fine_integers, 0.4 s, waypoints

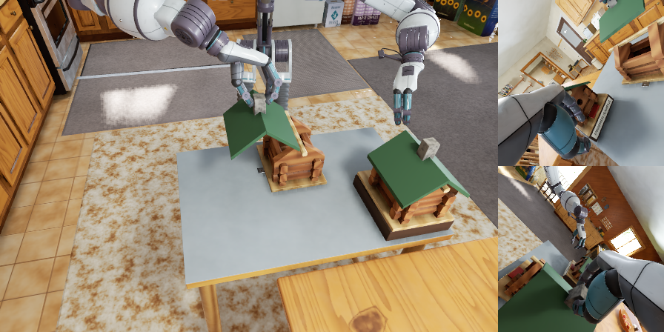R 685 -30 319, 26 22 -94, -22 96 16, 26, tips 22 36 152, 30 82 154, 6 83 154. L 555 442 172, 31 14 -94, -89 38 -24, 36, tips 22 -30 153, 30 -86 154, 5 -86 154. Base. Camera 1473 -38 823, -72 -2 -69, -2 100 0
68498,-3018,31867,-2810,28233,2826,2605,2205,3595,15247,3013,8199,15383,623,8279,15370,55499,44236,17238,-15748,23112,-797,3584,2165,-2987,15344,2961,-8599,15429,535,-8624,15388,0,0,0

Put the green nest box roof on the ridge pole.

62934,6405,29328,-3277,28163,2959,1106,2564,6945,14007,2946,6012,14664,585,7105,14963,55520,44240,17325,-15740,23104,-816,3592,2183,-2988,15349,2957,-8673,15428,534,-8614,15388,-4,4,1
